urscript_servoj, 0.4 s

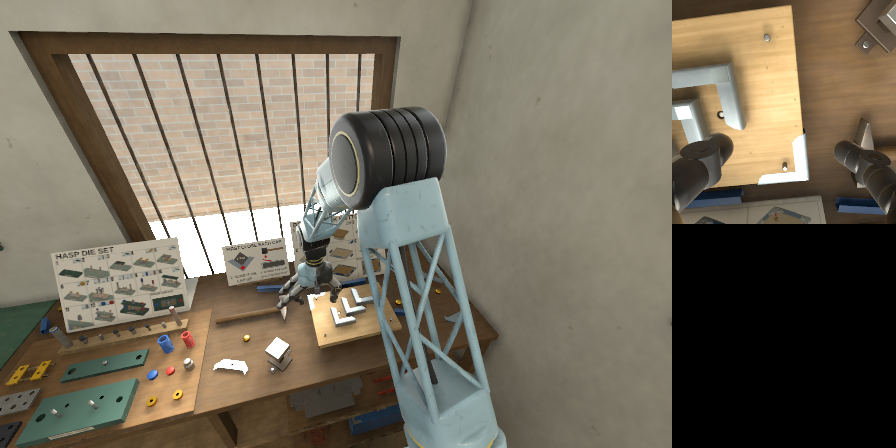R joints -13 28 -1 113 0 39 -71, 641 121 148, 0 0 -100, 13 99 0, 88, tips 0 -57 176, 30 125 157, 0 55 178, -30 124 157. Torso joints 480. Base. Head -12 33. Camera 27 185 871, 82 -18 -55, -21 -98 0
servoj([-0.2197, 0.4917, -0.0158, 1.9786, 0.0058, 0.6729, -1.2410])
rq_move(107)
set_thumb([0.000, -0.057, 0.176])
set_index([0.030, 0.125, 0.157])
set_middle([0.000, 0.055, 0.178])
set_ring([-0.030, 0.124, 0.157])
set_torso([0.480])
set_base([0.000, 0.000, 0.0000])
set_head([-0.2116, 0.5842])

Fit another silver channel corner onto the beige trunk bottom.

servoj([-0.0617, 0.4782, 0.1418, 2.0116, -0.1061, 0.6667, -1.7545])
rq_move(106)
set_index([0.030, 0.124, 0.157])
set_ring([-0.030, 0.125, 0.156])
